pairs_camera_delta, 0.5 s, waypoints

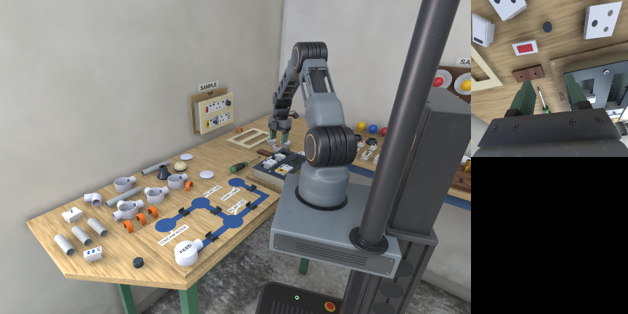R 205 -89 1309, 0 89 46, 72 32 -62, 54. Base. Camera 626, 0 -89 -46

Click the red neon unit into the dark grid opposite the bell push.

position x=+2 y=+4 z=+68 rotation rx=+0.3 ry=+1.9 rz=+1.0 | base forward=+0 left=+0 turn_left=+0.0
